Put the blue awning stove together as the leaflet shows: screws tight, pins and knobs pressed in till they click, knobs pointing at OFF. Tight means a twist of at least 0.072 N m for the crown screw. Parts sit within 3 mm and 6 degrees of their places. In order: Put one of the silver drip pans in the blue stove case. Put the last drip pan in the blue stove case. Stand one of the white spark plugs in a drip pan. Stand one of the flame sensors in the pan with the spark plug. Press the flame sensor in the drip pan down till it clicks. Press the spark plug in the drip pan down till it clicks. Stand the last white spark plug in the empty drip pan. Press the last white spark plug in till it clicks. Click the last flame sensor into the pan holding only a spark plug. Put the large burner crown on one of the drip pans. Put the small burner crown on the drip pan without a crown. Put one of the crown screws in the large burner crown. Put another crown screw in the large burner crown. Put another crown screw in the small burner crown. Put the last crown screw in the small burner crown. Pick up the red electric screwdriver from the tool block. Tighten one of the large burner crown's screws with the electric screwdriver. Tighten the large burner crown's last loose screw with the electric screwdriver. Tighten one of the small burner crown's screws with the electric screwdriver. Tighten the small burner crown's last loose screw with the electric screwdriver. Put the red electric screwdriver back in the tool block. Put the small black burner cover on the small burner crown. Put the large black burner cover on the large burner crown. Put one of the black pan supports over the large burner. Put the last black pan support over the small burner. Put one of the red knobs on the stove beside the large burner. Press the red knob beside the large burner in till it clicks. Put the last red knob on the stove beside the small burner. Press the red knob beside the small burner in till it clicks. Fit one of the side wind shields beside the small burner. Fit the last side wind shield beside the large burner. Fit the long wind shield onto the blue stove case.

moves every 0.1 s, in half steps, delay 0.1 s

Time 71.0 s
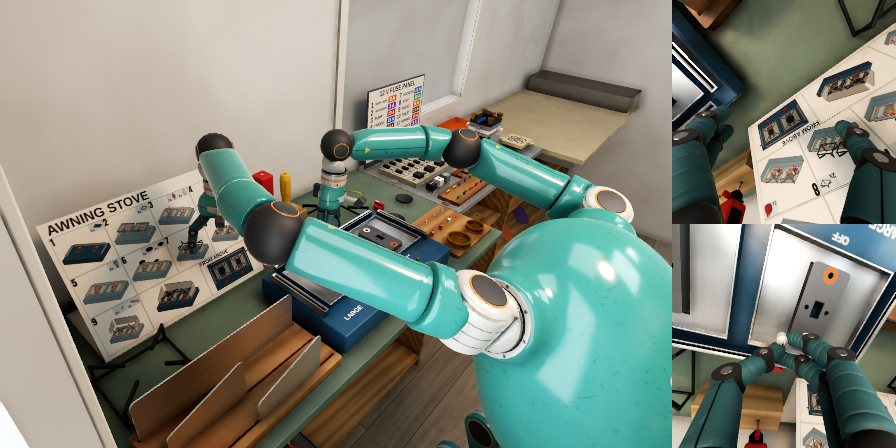C533 R496653463497600491463490408000t500493644i512510647m488499643e572598484 L440647449498600501401498485115t500567645i512435646m488435646e477590382

R480512486t500515492i500480490m500492496
Rt500512494i500487494m500497498
Rt500508496i500490496m500500501
R500500502
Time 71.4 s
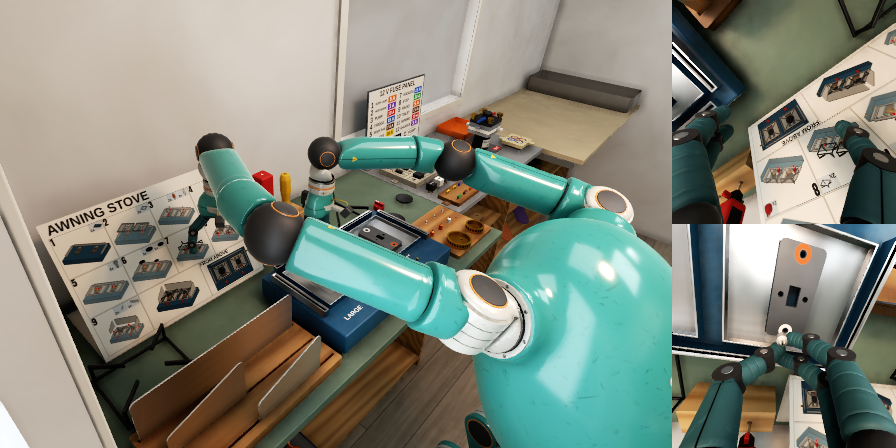C533 R491655458496600491457490410000t500493644i512510647m488499643e568601476 L440647449498600501401498485115t500567645i512435646m488435646e477590382

Ri500489496m500499500
R500500500500502500500m500498499
R500500500
hold
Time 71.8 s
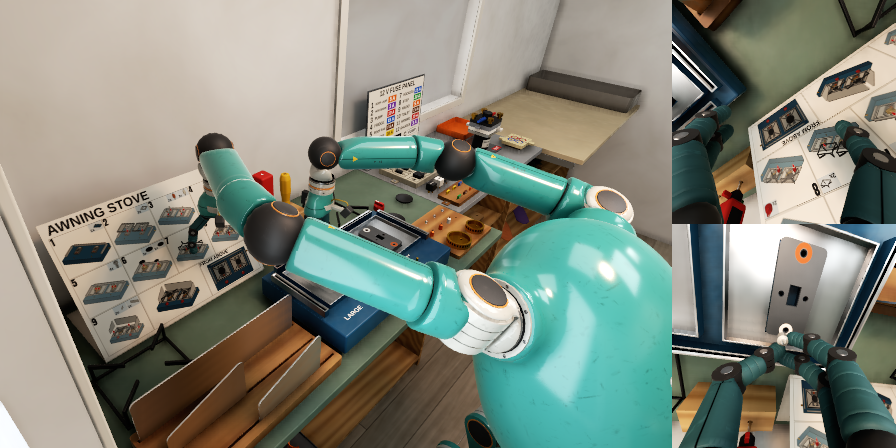C533 R491655459496600491457490410000t500493644i512511647m488500644e568601476 L440647449498600501401498485115t500567645i512435646m488435646e477590382

R500502498
R498508492
R494512488
R496508492
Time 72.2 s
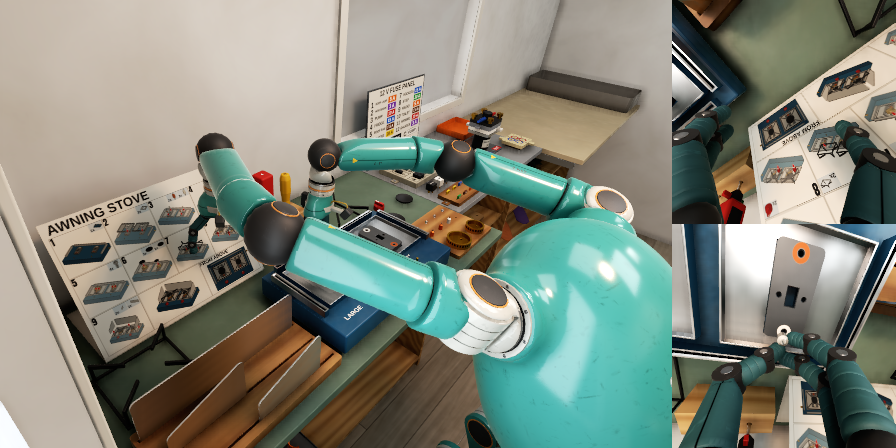C533 R491656458496600491457490410000t500493644i512511647m488500644e568601476 L440647449498600501401498485115t500567645i512435646m488435646e477590382

R498504496
hold
R500500500
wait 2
R498504500
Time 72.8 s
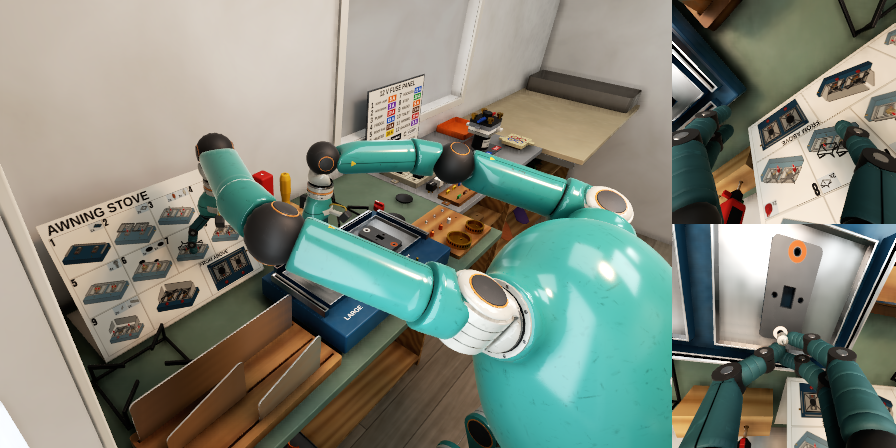C533 R490657457496600491457490410000t500493644i512511647m488500644e567602475 L440647449498600501401498485115t500567645i512435646m488435646e477590382

R498510502
R498514502
R498516502
R498518502
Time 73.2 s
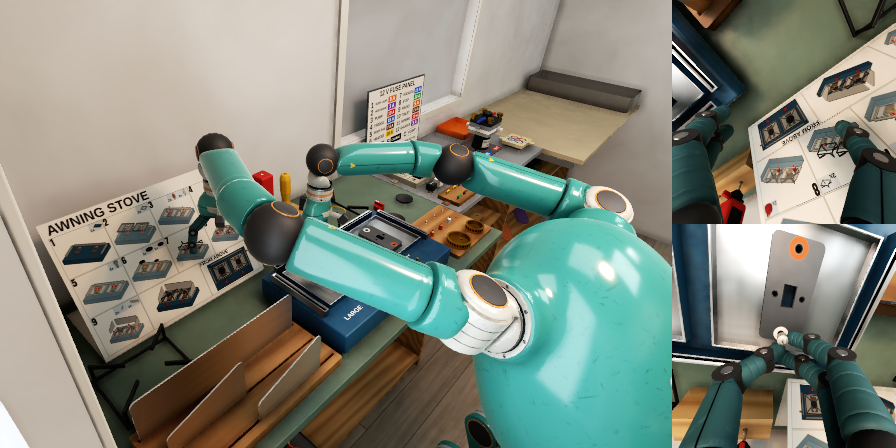C533 R490659457496600491457490410000t500493644i512511647m488500644e567603475 L440647449498600501401498485115t500567645i512435646m488435646e477590382

R500518502
R500512502t500509496i500494497m500495497
Rt500508497i500495498m500496498
Rm500495498
